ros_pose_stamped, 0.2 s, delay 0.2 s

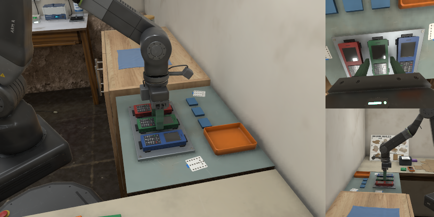R 367 -337 36, 0 0 -100, -54 -84 0, 60. Camera -47 -774 469, 59 59 -55, 70 -71 -1
pose: {position: {x: 0.3669, y: -0.3371, z: 0.0359}, orientation: {x: 0.959, y: -0.284, z: 0.000, w: 0.001}}
gripper: {position: 0.0604}

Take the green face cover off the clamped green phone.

pose: {position: {x: 0.3669, y: -0.3364, z: 0.0318}, orientation: {x: 0.959, y: -0.284, z: 0.000, w: 0.001}}
gripper: {position: 0.0414}
